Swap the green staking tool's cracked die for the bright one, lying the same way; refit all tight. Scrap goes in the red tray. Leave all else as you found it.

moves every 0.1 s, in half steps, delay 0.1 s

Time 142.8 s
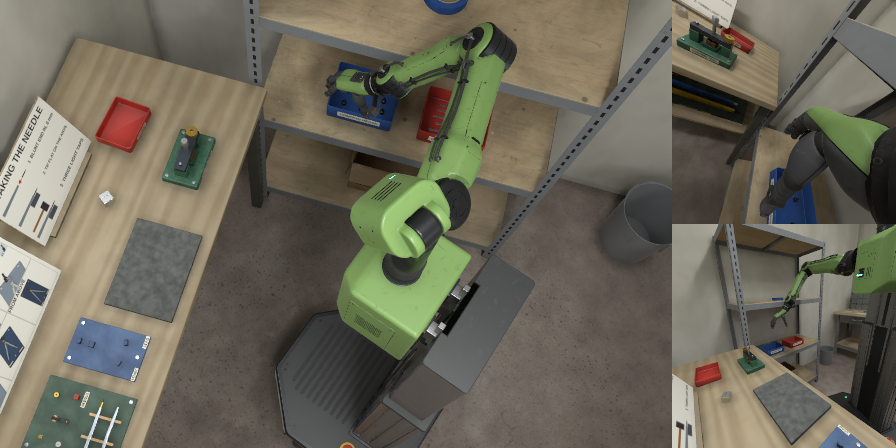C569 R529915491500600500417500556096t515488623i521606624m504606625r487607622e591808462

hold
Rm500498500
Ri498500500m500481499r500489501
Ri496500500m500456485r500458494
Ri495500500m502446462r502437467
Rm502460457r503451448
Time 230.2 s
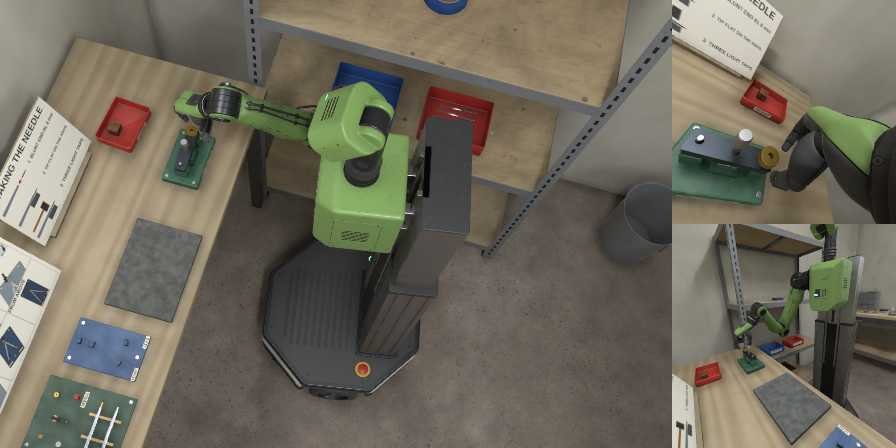C569 R429920475501600506414498550023t514519624i515571625m506543574r490540566e509914470

R495498468490500504500t503502501i500502500
R483498471490500504500
R469500481492500502500t507504501
R468500491t507507500
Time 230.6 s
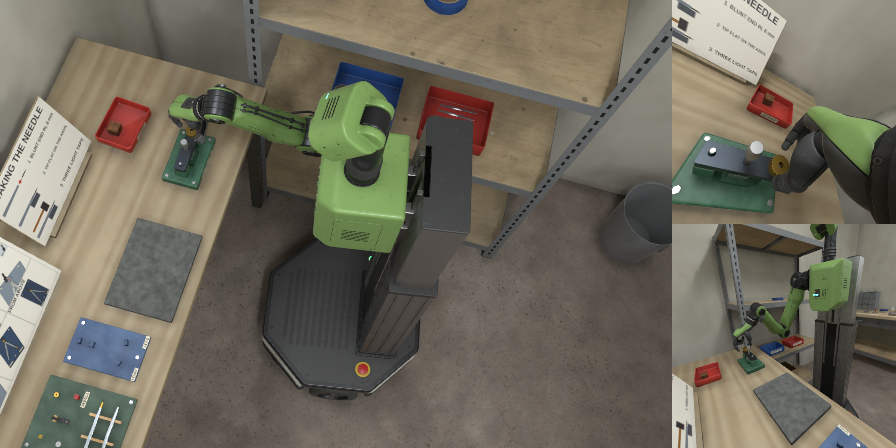C569 R427919470500600499414501550029t512514625i515573625m506543574r490540566e506915465

R480500497t505510499
Rt502510499
Rt500508499
R500500500500500500500t498505499
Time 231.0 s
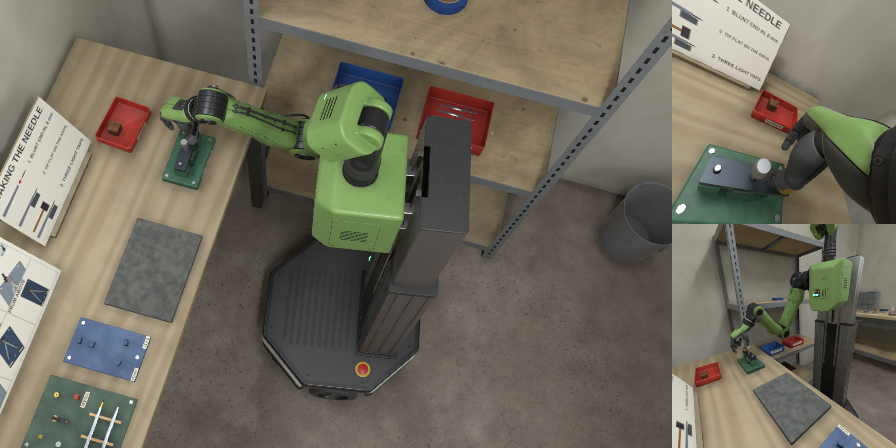C569 R424919469500600498413501550022t519521625i515573625m506543574r490540566e504915464

R516500488498500500500t497504499
R553500468494500500500t496502499
R567500466t496500500
R538498493500500500500t498497500
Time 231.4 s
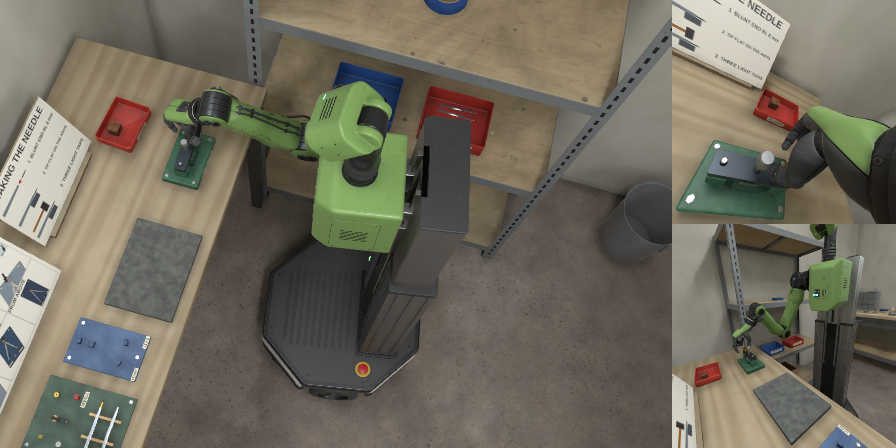C569 R428920466500600496414502550018t517526624i515573625m506543574r490540566e508916463

R509500520506500498500t499496501
R507502532510500496500i499495499
R521500531510500498500t500497500i499494499
R533500521508500498500
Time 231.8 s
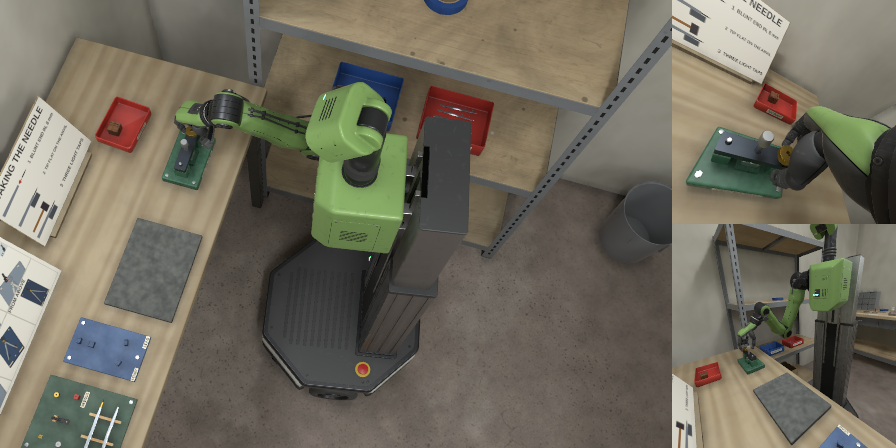C569 R434920468501600500413501550024t515522624i515577626m506543574r490540566e514916467

R513500520508500498500t500499500i500493499
R463500535508500500500i500492499
R439500534
R462500507498500500500i500501500
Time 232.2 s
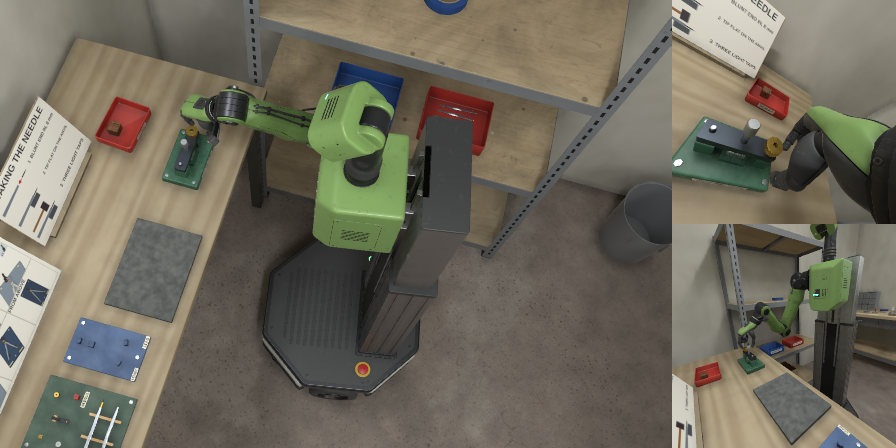C569 R432919475501600506413498550022t515520624i515571625m506543574r490540566e511914470

R491500478492500500500
R493498468490500502500i500502501
R481498471490500504500t504503500
R469498481492500504500t505504500i500501500
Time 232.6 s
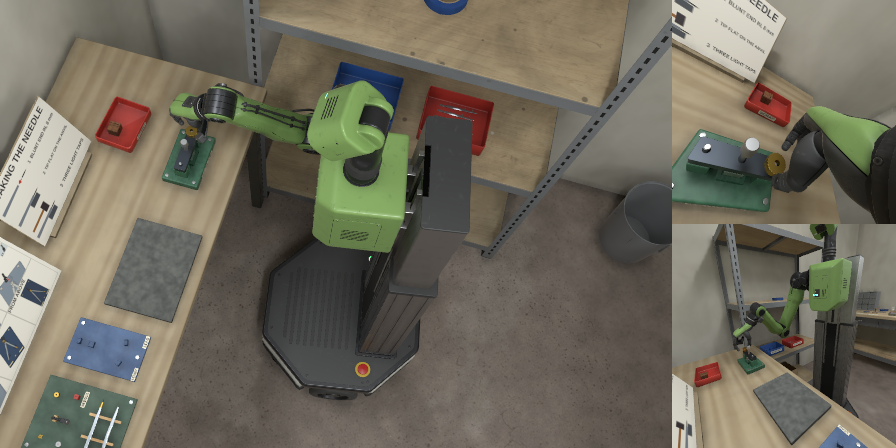C569 R429920472501600502413500550025t511518624i515572625m506543574r490540566e509915467

R487498480492500502500t506507500
R535500465492500500500t505510499
R559500468494500500500t502508499
R538498495500500500500t499501500
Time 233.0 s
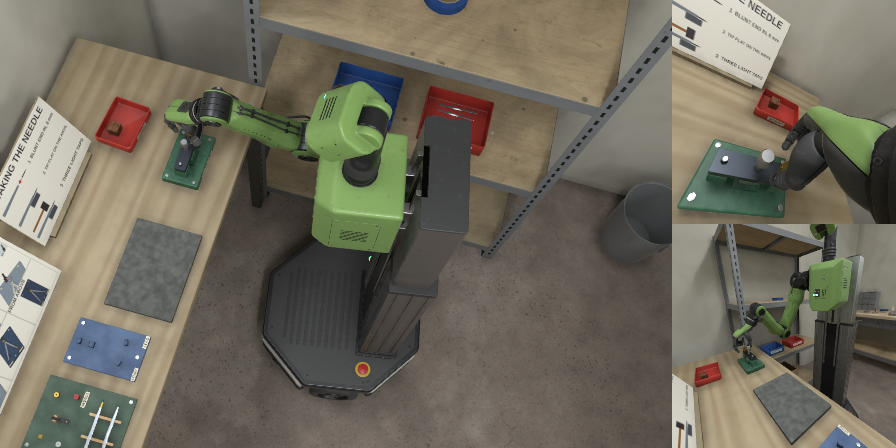C569 R431920465500600495413503550021t517522624i515573625m506543574r490540566e511917462

R509498520506500498500t498498500
R507502532510500498500t498497500i499496500
R521500531510500498500i499495500
R533500521508500498500
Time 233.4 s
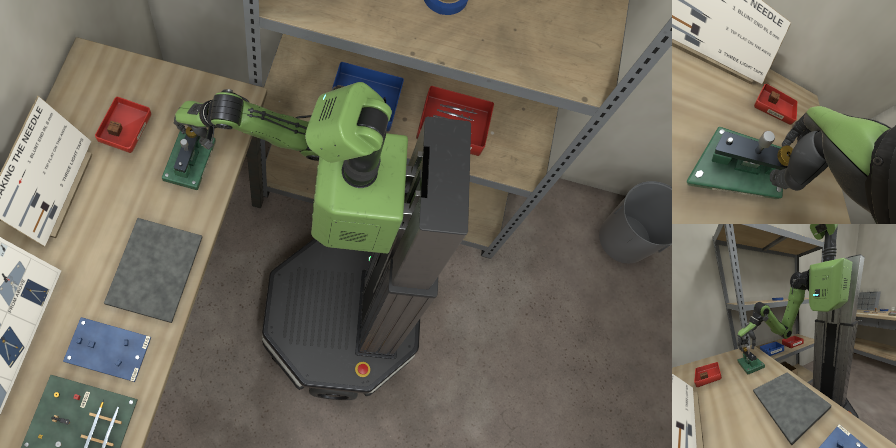C569 R433920467500600499413501550023t516522624i516577626m506543574r490540566e512916465

R513500520508502498500i499493499
R463502535508502498500i500491499
R439500534
R462500507498500500500i501500500
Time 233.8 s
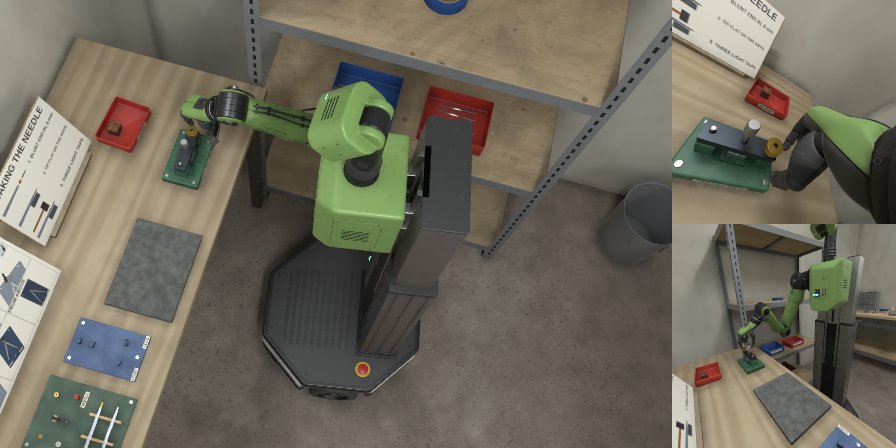C569 R434920473501600505414498550022t515521624i515572625m506543574r490540566e514915470

R491500480494500502500i500502500
R495498468490500504500i500503500
R483498471490500504500t505503500
R469500481492500502500t506504500
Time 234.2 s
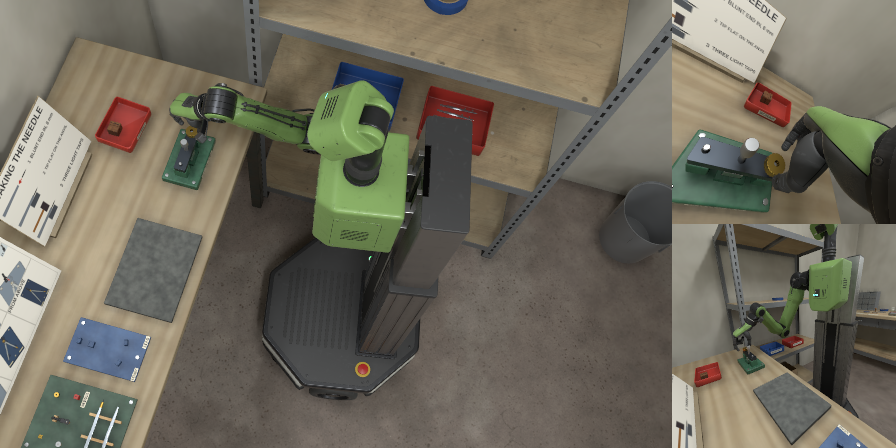C569 R429920472501600501414500550025t511518624i515572625m506543574r490540566e509915467

R485500480494500502500t506506500
R533498465492500500500t505509500
R561498468494500500500t502508500
R540498493500500500500t499501500
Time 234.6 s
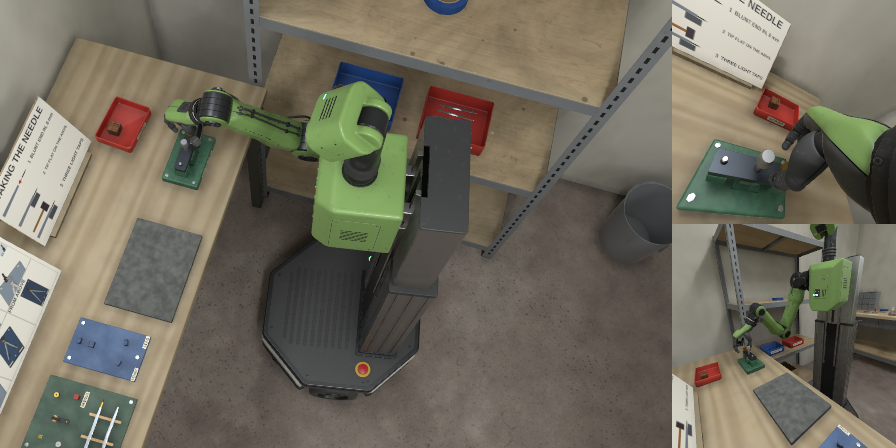C569 R430920465500600495414503550021t518522624i515573625m506543574r490540566e511917462

R511500520508500500500t497498500
R507502532510500498500i499496500
R521502531510500498500i499495500
R533500521508500498500i499494500
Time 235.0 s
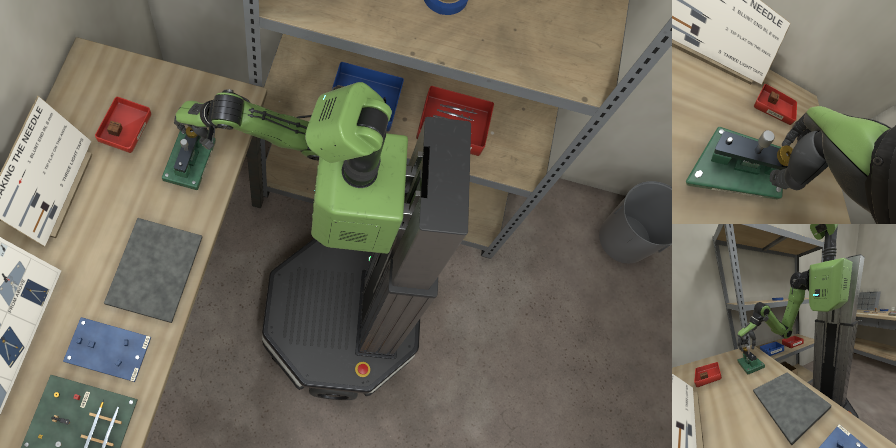C569 R434920468500600500413500550024t515521624i515577626m506543574r490540566e514916467

R513500520508502498500i499492499
R463502535508502498500i500491499
R439502534
R462500507498500500500i500501500
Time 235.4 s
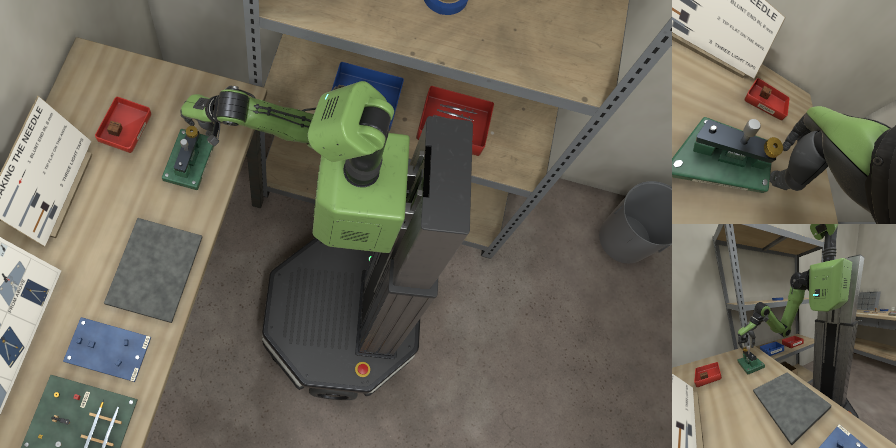C569 R434920473501600505414498550021t515521624i515571625m506543574r490540566e514915470

R491498478492500502500i500503500
R495498468490500502500t503502500
R483498471490500502500t505502500
R469500481492500502500t506504500
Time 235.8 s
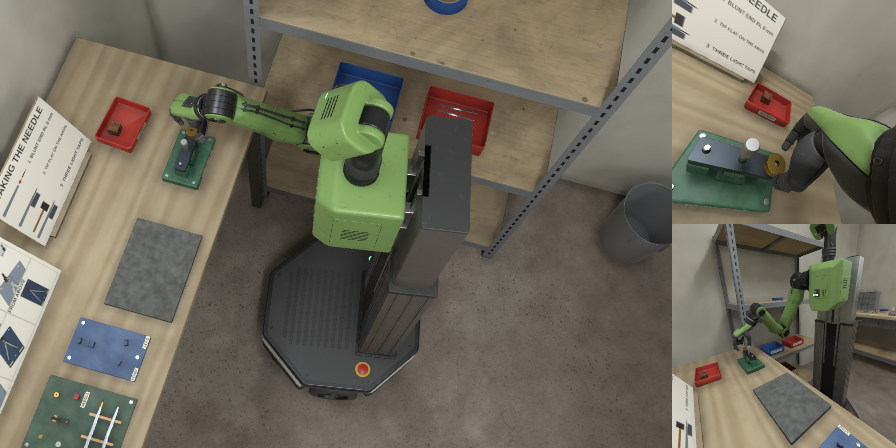C569 R429920471501600500414501550026t511517624i515573625m506543574r490540566e508915466

R485500480494500502500t507506499
R535498465492500502500t505509499
R561498468t502507499
R540498493500500500500t498501500
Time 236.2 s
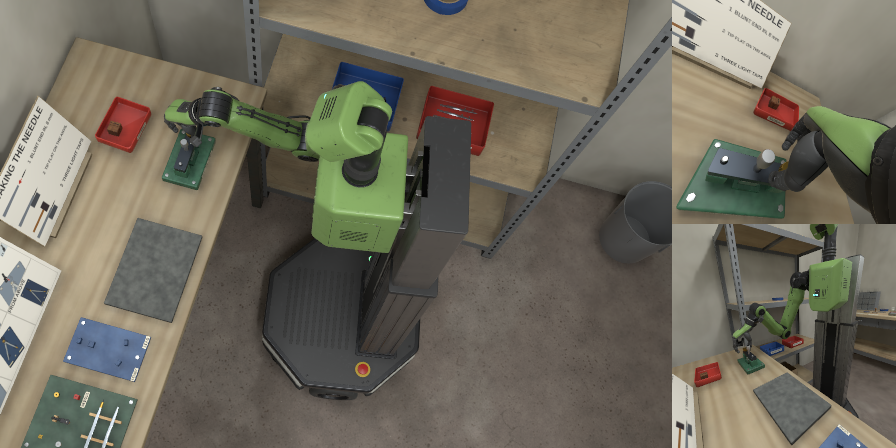C569 R428920466500600496414502550022t517521624i515573625m506543574r490540566e508916463

R509500520508500498500t497498500
R507502532510500496500
R521502531510500498500i499495500
R533500521508500498500i499494500
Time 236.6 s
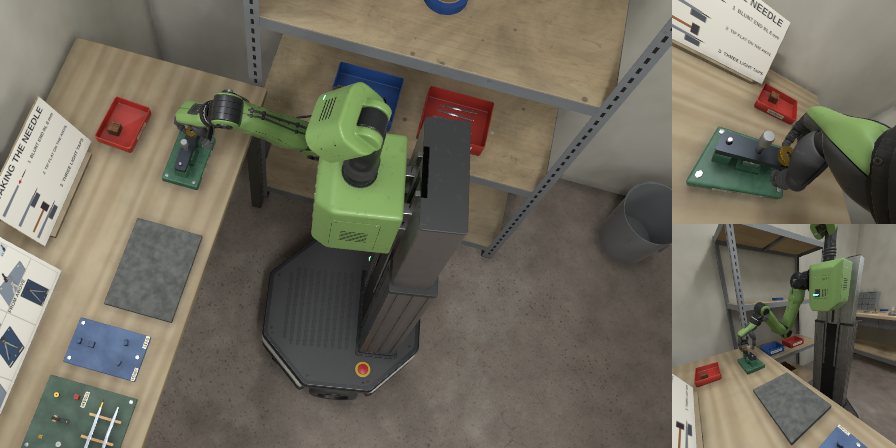C569 R433920467500600499413501550024t515521624i515577626m506543574r490540566e512916465

R515500520508500498500i500493499
R465500535508502498500i501491499
R439500534i500497499
R460502507498500500500i500501500
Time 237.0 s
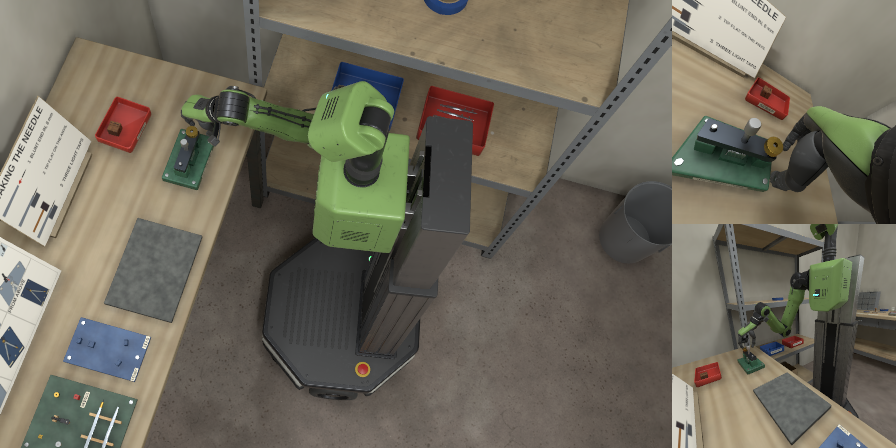C569 R434920473501600505414498550022t515521624i515571625m506543574r490540566e514915470

R491500480492500502500i500502500
R495498468490500504500t503501501
R483498471490500504500t506501501i500501500
R469500479492500502500t508503501
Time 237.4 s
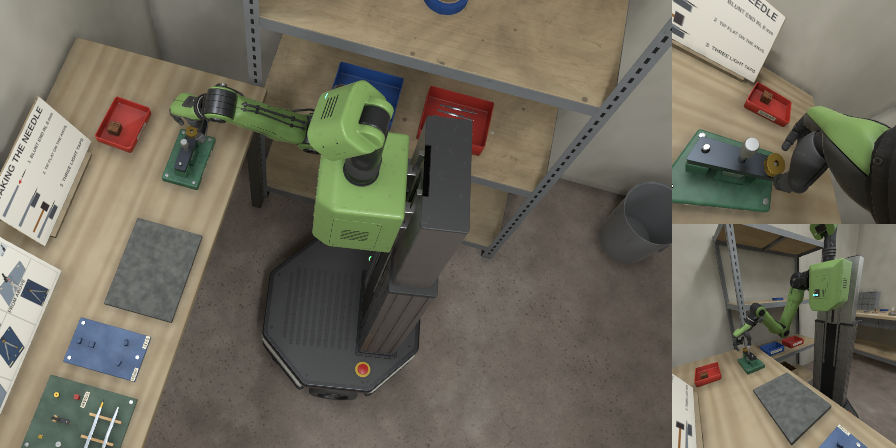C569 R429920472501600501414500550024t509519624i515572625m506543574r490540566e509915467

R487500480494500500500t507506500
R533498465492500502500t507510499
R561498468494500500500t502505499
R540498493500500500500t498500500
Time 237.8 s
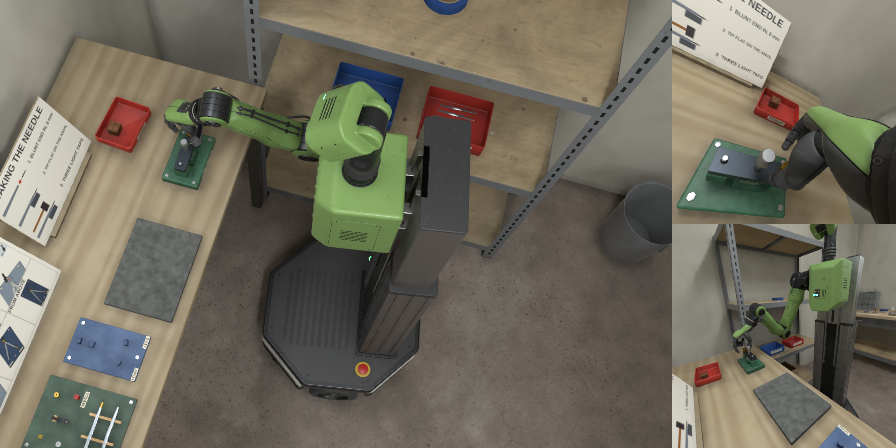C569 R430920465500600495413502550021t518522624i515573625m506543574r490540566e511917462

R511500520508500498500t497498500
R507502532510500498500
R521502533510500498500i499495500
R535500523508502498500t499500500i498494500
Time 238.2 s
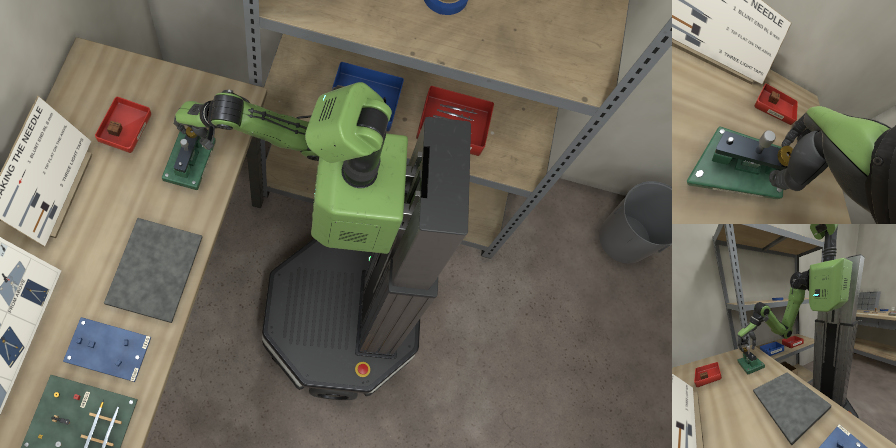C569 R433920468500600500413500550025t516521624i516577626m506543574r490540566e514916467

R515500520506502498500
R463500535508500498500i500492499
R437500534i501497499
R462500507498500500500i500501500
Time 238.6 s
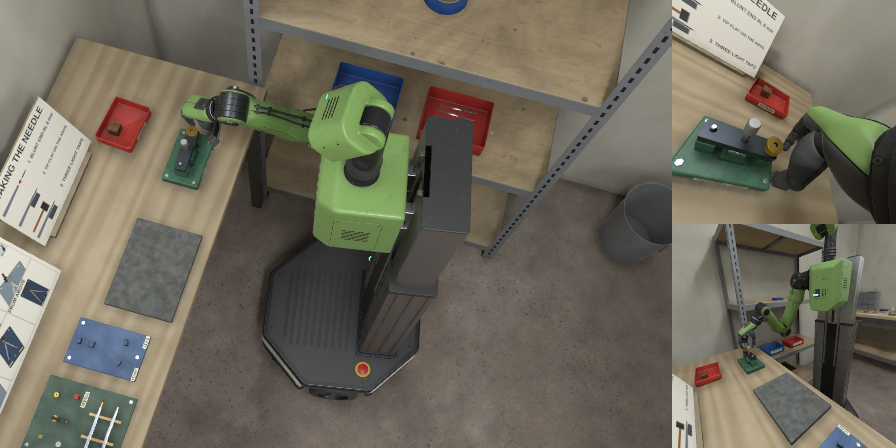C569 R434920473501600505414498550022t515521624i515571625m506543574r490540566e514915470

R497500480492500502500
R515496468492500504500i500502500
R513496472494500502500t504502500i500501500
R506500486
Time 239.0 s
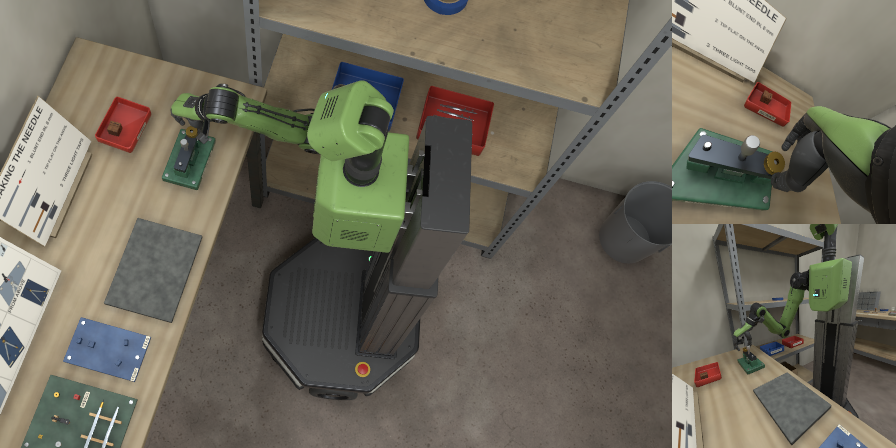C569 R431920471500600502414499550023t514520624i515572625m506543574r490540566e510915468

hold
hold
hold
Rt499500500
